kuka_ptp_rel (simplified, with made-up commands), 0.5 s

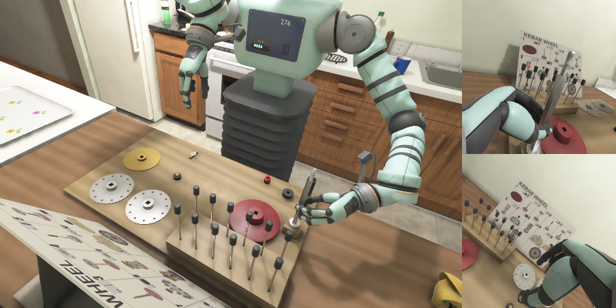R joints 113 46 -97 109 -129 74 -102, 483 -19 278, 0 13 -99, 100 -2 0, 33, tips 13 8 105, 13 70 105, 5 37 62. L joints 16 49 -11 85 123 -55 22, 504 280 113, -1 -88 -47, -100 1 0, 10, tips 13 -27 104, 18 -49 105, 4 -50 105. Torso joints 343. Base. Camera 914 287 541, -71 -34 -62, -48 87 7

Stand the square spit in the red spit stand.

R: PTP_REL {A1 -16.22, A2 -0.86, A3 0.40, A4 -15.31, A5 -3.94, A6 -17.72, A7 0.69}
R: GRIP(26.4)
R: SET_thumb({thumb_x 0.0, thumb_y 3.4, thumb_z 0.1})
R: SET_index({index_x 0.0, index_y -2.7, index_z 0.0})
L: GRIP(0.0)
L: SET_thumb({thumb_x 0.8, thumb_y -7.5, thumb_z -2.0})
L: SET_index({index_x 0.1, index_y 4.2, index_z -1.4})
L: SET_middle({middle_x 0.0, middle_y 1.3, middle_z -0.5})
